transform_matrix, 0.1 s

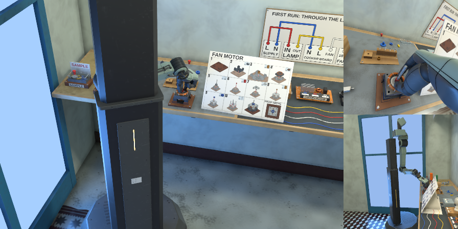R 251 -353 81, 24 9 -97, 50 -87 4, 10, tips 20 36 147, 21 76 149, 8 53 87, -13 49 79. Base. Camera -1432 219 1183, 78 -24 -58, -28 -96 1
matrix: 0.834 0.496 0.240 0.251 0.489 -0.867 0.093 -0.353 0.254 0.040 -0.966 0.081; gripper: 0.010; thumb: 0.020 0.036 0.147; index: 0.021 0.076 0.149; middle: 0.008 0.053 0.087; ring: -0.013 0.049 0.079
base: 0.000 0.000 0.000

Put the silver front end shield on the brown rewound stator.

matrix: 0.835 0.496 0.240 0.251 0.488 -0.868 0.093 -0.352 0.254 0.039 -0.966 0.088; gripper: 0.029; thumb: 0.019 0.021 0.148; index: 0.019 0.090 0.149; middle: 0.008 0.053 0.089; ring: -0.013 0.049 0.080
